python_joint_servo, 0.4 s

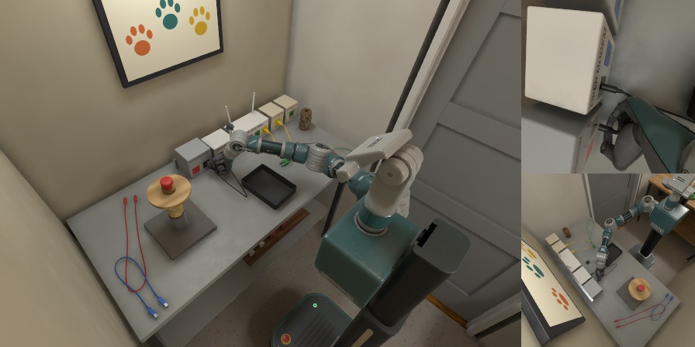R joints 71 19 -66 62 -115 66 -27, 749 6 43, 52 74 -43, -3 -49 -87, 0, tips 17 37 106, 19 57 109, 7 45 63, -10 43 56, -22 42 51. Torso joints 612. Base. Camera -37 488 961, 48 -49 -73, -70 -71 2
arm.servo_j([1.235, 0.337, -1.159, 1.083, -2.000, 1.150, -0.468])
arm.gripper.move(0.000)
arm.move_thumb(0.017, 0.037, 0.106)
arm.move_index(0.019, 0.057, 0.109)
arm.move_middle(0.007, 0.045, 0.063)
arm.move_ring(-0.010, 0.043, 0.056)
arm.move_little(-0.022, 0.042, 0.051)
torso.move(0.612)
base.move(0.000, 0.000, 0.000)

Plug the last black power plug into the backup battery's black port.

arm.servo_j([1.231, 0.344, -1.160, 1.100, -2.005, 1.151, -0.457])
arm.move_thumb(0.019, 0.046, 0.102)
arm.move_index(0.020, 0.047, 0.103)
arm.move_middle(0.007, 0.046, 0.062)
arm.move_little(-0.021, 0.041, 0.051)
